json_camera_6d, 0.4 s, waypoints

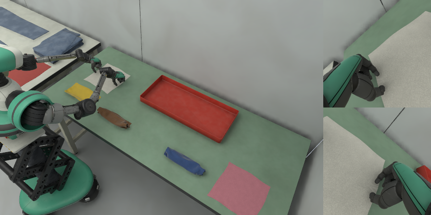R -320 -182 1813, -3 65 76, 60 -59 53, 14, tips 15 26 124, 15 67 125, 7 43 74, -10 40 66, -22 39 60. L -498 -292 1903, -2 66 75, -60 59 -54, 15, tips 15 -25 124, 15 -68 125, 6 -44 74, -10 -40 66, -21 -39 60. Base. Camera 1274, 3 -65 -76
{"right": {"position": [-0.320, -0.182, 1.813], "rotation": [-0.796, -0.475, 0.376, 0.605, -0.591, 0.534], "gripper": 0.014, "thumb": [0.015, 0.026, 0.124], "index": [0.015, 0.067, 0.125], "middle": [0.007, 0.043, 0.074], "ring": [-0.010, 0.040, 0.066], "little": [-0.022, 0.039, 0.060]}, "left": {"position": [-0.498, -0.292, 1.903], "rotation": [0.798, 0.459, -0.391, -0.603, 0.591, -0.537], "gripper": 0.015, "thumb": [0.015, -0.025, 0.124], "index": [0.015, -0.068, 0.125], "middle": [0.006, -0.044, 0.074], "ring": [-0.010, -0.040, 0.066], "little": [-0.021, -0.039, 0.060]}, "base": [0.000, 0.000, 0.000]}

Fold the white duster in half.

{"right": {"position": [-0.320, -0.181, 1.816], "rotation": [-0.796, -0.475, 0.377, 0.605, -0.589, 0.536], "gripper": 0.000, "thumb": [0.016, 0.038, 0.122], "index": [0.016, 0.057, 0.123], "middle": [0.007, 0.043, 0.068], "ring": [-0.010, 0.040, 0.061], "little": [-0.020, 0.040, 0.056]}, "left": {"position": [-0.499, -0.288, 1.907], "rotation": [0.798, 0.459, -0.391, -0.602, 0.585, -0.543], "gripper": 0.016, "thumb": [0.015, -0.025, 0.124], "index": [0.014, -0.069, 0.126], "middle": [0.006, -0.044, 0.074], "ring": [-0.010, -0.040, 0.066], "little": [-0.021, -0.039, 0.060]}, "base": [0.000, 0.000, 0.000]}
